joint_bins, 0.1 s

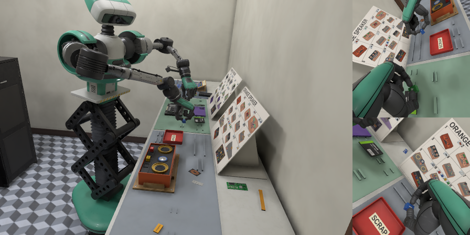R joints 98 38 -109 106 64 -40 40, 495 -15 904, 0 0 -100, 74 68 0, 3, tips 18 34 106, 19 58 108, 7 45 62, -10 43 56, -22 42 51. L joints 108 83 -117 131 74 -42 12, 407 210 931, 0 0 -100, -77 64 0, 3, tips 18 -33 106, 19 -58 108, 7 -45 63, -10 -42 56, -22 -42 51. Torso joints 276. Base. Camera 899 -1002 1347, -38 85 -37, 90 43 5

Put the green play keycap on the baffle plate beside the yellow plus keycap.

128 128 128 129 127 127 129 0 128 128 128 128 128 128 128 128 128 128 128 128 128 128 128 128 129 128 129 128 128 128 0 128 128 128 128 128 128 128 128 128 128 128 128 128 128 128 128 133 117 116
